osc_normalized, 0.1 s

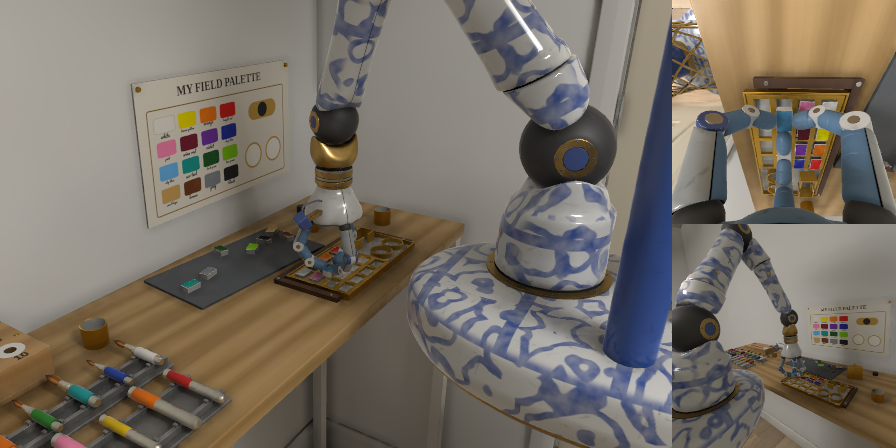R 399 0 34, 0 0 -100, 87 -49 0, 17, tips 0 -18 133, 15 10 133, -12 7 132. Base. Camera -77 761 474, 49 -79 -37, -85 -53 1

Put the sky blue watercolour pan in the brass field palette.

[-0.001, 0.001, -0.040, 0.000, 0.001, -0.006, 0.96, 0.000, 0.000, 0.000, 0.005, 0.008, -0.002, 0.000, 0.000, 0.000, 0.000, 0.000, 0.000]
